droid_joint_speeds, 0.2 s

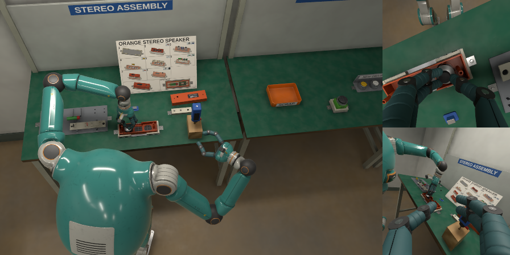R joints 14 41 75 122 137 -93 31, 291 -374 245, 48 87 -7, 80 -41 43, 35, tips 0 -26 145, 12 25 146, -12 25 146. L joints 130 48 -90 110 -71 77 167, 410 19 58, -13 -1 -99, 15 99 -3, 11, tips 0 14 145, 12 -14 146, -12 -14 146. Torso joints 346. Base. Camera -468 -360 1591, 51 3 -86, 14 -99 5

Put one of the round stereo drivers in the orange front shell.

[0.00, 0.00, 0.00, 0.00, 0.00, 0.00, 0.00, 0.72, 0.000, 0.000, 0.000, 0.000, 0.000, 0.000, 0.000, 0.000, 0.000, -0.01, 0.03, 0.00, 0.03, -0.04, -0.04, 0.01, 1.00, 0.000, 0.000, 0.000, 0.000, 0.000, 0.000, 0.000, 0.000, 0.000, 0.000, 0.000, 0.000, 0.00]
